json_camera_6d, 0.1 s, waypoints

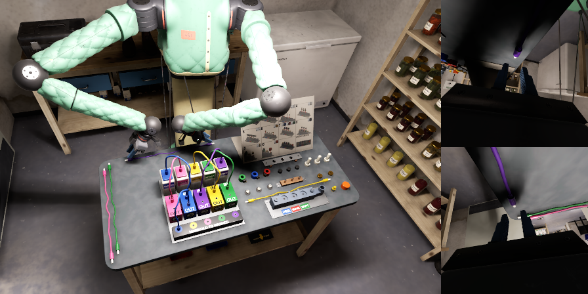R -451 31 1447, -63 63 46, 30 74 -60, 26. L -65 -45 1551, 61 31 73, -33 -73 59, 26. Base. Camera 1210, 8 -65 -76
{"right": {"position": [-0.451, 0.031, 1.447], "rotation": [0.714, 0.241, 0.657, 0.303, 0.740, -0.601], "gripper": 0.026}, "left": {"position": [-0.065, -0.045, 1.551], "rotation": [-0.718, 0.603, 0.347, -0.330, -0.734, 0.593], "gripper": 0.026}, "base": [0.000, 0.000, 0.000]}

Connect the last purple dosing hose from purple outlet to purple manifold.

{"right": {"position": [-0.449, 0.032, 1.448], "rotation": [0.714, 0.241, 0.657, 0.303, 0.740, -0.600], "gripper": 0.026}, "left": {"position": [-0.062, -0.044, 1.552], "rotation": [-0.720, 0.603, 0.344, -0.330, -0.733, 0.594], "gripper": 0.026}, "base": [0.000, 0.001, 0.000]}
